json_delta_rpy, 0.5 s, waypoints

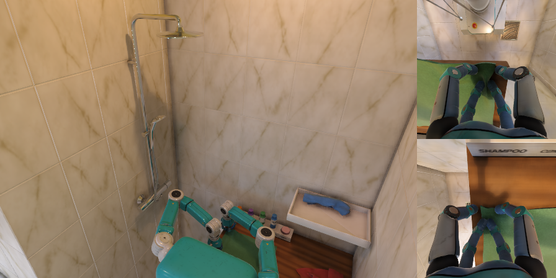R 493 102 20, 15 1 -99, -70 -71 -11, 23, tips 0 -29 123, 29 0 123, 0 7 123, -7 0 122. L 300 93 16, 1 -7 -100, -70 71 -6, 29, tips 0 29 123, 29 0 123, 0 -13 125, -11 0 124. Base. Camera -615 -357 1357, 77 42 -49, 47 -88 0

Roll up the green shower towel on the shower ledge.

{"right": {"position": {"x": -0.4, "y": 0.4, "z": 1.6}, "grip": 0.36, "thumb": {"thumb_x": 0.0, "thumb_y": -2.0, "thumb_z": 0.0}, "index": {"index_x": 3.0, "index_y": 0.0, "index_z": 1.0}, "middle": {"middle_x": 0.0, "middle_y": 24.2, "middle_z": 0.1}, "ring": {"ring_x": -24.2, "ring_y": 0.0, "ring_z": 1.1}}, "left": {"position": {"x": -0.2, "y": 0.2, "z": -0.5}, "rotation": {"roll": 0.1, "pitch": 0.1, "yaw": 0.0}, "grip": 0.11, "thumb": {"thumb_x": 0.0, "thumb_y": -0.7, "thumb_z": -0.1}, "index": {"index_x": -0.6, "index_y": 0.0, "index_z": 0.1}, "middle": {"middle_x": 0.0, "middle_y": 8.3, "middle_z": -2.9}, "ring": {"ring_x": 1.2, "ring_y": 0.0, "ring_z": -0.5}}}
